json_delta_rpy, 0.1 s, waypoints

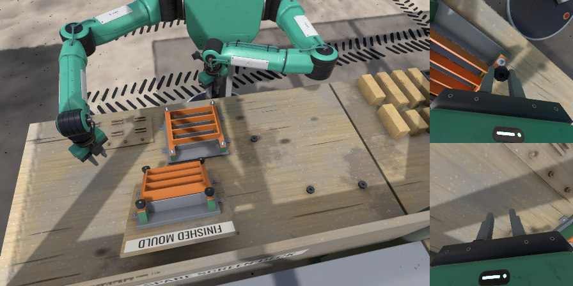R 720 -457 117, 0 0 -100, -83 56 0, 31. L 410 -47 127, 0 0 -100, -60 80 0, 27. Base. Camera 1189 -58 953, -54 2 -84, 1 100 1

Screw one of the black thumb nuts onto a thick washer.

{"right": {"position": {"x": 0.2, "y": 0.0, "z": -0.4}, "rotation": {"roll": -0.6, "pitch": 0.2, "yaw": -0.1}}, "left": {"position": {"x": 0.8, "y": 0.5, "z": -19.9}, "rotation": {"roll": 0.1, "pitch": 0.0, "yaw": -0.1}, "grip": 0.15}, "base": {"forward": 0.0, "left": -0.1, "turn_left": 0.0}}
